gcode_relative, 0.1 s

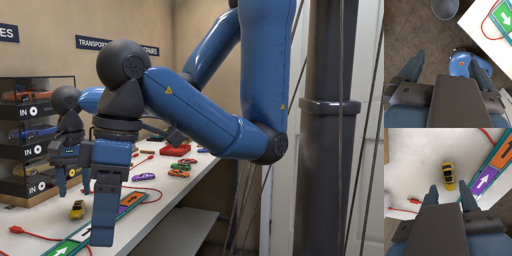R 515 134 67, 0 0 -100, -95 -32 0, 46. L 312 413 144, 14 11 -98, 29 -96 -7, 94. Base. Camera 138 796 356, 12 -98 -19, -99 -12 -1

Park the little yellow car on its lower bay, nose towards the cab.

T1 G91 G1 X-0.9 Y-0.9 Z-6.2 A0.0 B0.0 C-0.5 S46.0
